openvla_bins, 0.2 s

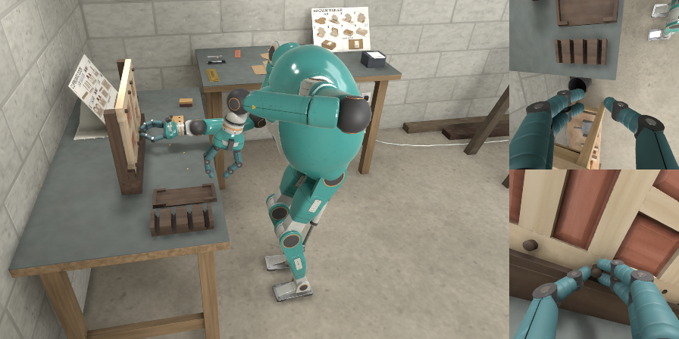R -483 -165 1721, -99 9 -11, -13 -87 48, 8, tips 0 -13 145, 12 12 146, -12 12 146. L -106 8 1183, -28 82 50, 94 15 29, 27, tips 0 23 146, 12 -22 147, -12 -22 147. Base. Camera 1703, 1 -82 -57

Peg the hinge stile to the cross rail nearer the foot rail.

134 128 129 128 128 128 38 128 124 128 128 132 128 128 132 128 128 128 128 128 128 128 56 128 128 128 128 128 128 128 128 128 128 128 128
